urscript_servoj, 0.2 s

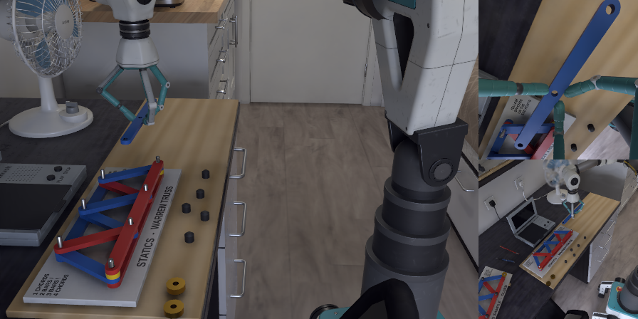R joints 108 61 -108 104 -87 81 57, 508 -266 78, 0 0 -100, -97 25 0, 20, tips 0 -20 167, 12 8 167, -12 8 167. Torso joints 256. Base. Camera 495 778 513, -16 -88 -44, -98 19 0
servoj([1.8884, 1.0615, -1.8784, 1.8223, -1.5185, 1.4177, 0.9983])
rq_move(226)
set_thumb([0.000, -0.020, 0.167])
set_index([0.012, 0.008, 0.167])
set_middle([-0.012, 0.008, 0.167])
set_torso([0.256])
set_base([0.000, 0.000, 0.0000])

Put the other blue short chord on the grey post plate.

servoj([1.8791, 0.8879, -1.8624, 1.7484, -1.4864, 1.4067, 1.0930])
rq_move(247)
set_thumb([0.000, -0.015, 0.164])
set_index([0.011, 0.003, 0.166])
set_middle([-0.011, 0.004, 0.166])
set_torso([0.255])
set_base([0.000, 0.000, 0.0001])
